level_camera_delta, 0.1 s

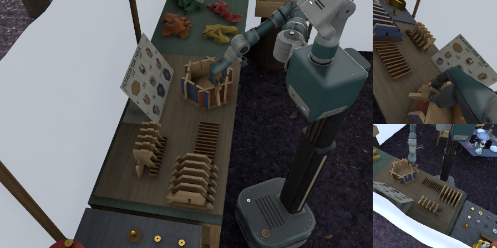R 110 1193 1218, -1 100 -2, -97 -2 -26, 7, tips 15 35 125, 24 56 126, 6 57 125, -10 43 56, -22 42 51. Base. Camera 2191, -3 78 63, 100 4 0

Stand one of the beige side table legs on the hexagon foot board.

R499499500500500500493t504518494i498489496m499493496r500499500l501499501 B500500500
